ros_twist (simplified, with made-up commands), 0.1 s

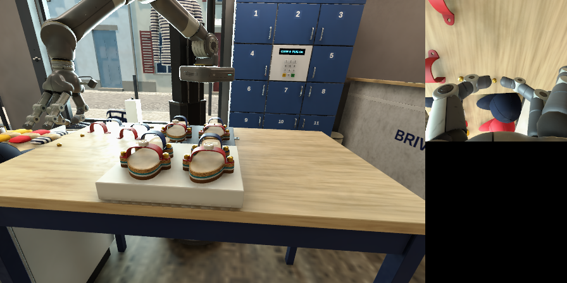R 122 -697 84, 9 -10 -99, 66 -74 14, 16, tips 0 -21 158, 30 125 157, 0 18 161, -30 122 159. Base. Camera 932 -823 284, -65 67 -36, 71 70 3

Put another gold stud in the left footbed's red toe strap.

twist: {linear: {x: -0.090, y: -0.121, z: -0.074}, angular: {x: 0.00, y: 0.00, z: 0.00}}
gripper: {position: 0.016}
thumb: {thumb_x: 0.000, thumb_y: 0.000, thumb_z: 0.000}
index: {index_x: 0.000, index_y: 0.000, index_z: 0.000}
middle: {middle_x: 0.000, middle_y: 0.000, middle_z: 0.000}
ring: {ring_x: 0.000, ring_y: 0.000, ring_z: 0.000}
cmd_vel: {linear: {x: 0.000, y: 0.000}, angular: {z: 0.00}}
